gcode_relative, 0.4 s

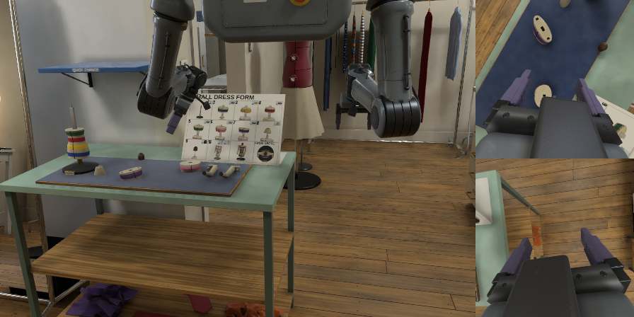R 429 -220 996, 50 0 -87, 0 -100 0, 94. L 428 445 982, -14 47 -87, 96 29 0, 85. Base. Camera -1028 -98 1327, 94 19 -30, 19 -98 -4

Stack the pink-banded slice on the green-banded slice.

T2 G91 G1 X7.9 Y-67.2 Z-71.8 A-1.6 B-0.3 C4.8 S84.7
